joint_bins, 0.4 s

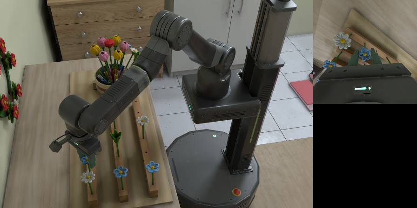R joints -42 56 44 0 80 2, 609 403 141, 0 0 -100, 64 -77 0, 36. Torso joints 436. Base. Camera 505 1095 1030, -12 -71 -69, -98 17 0

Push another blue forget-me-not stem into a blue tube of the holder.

128 125 123 128 135 128 74 128 128 128 128
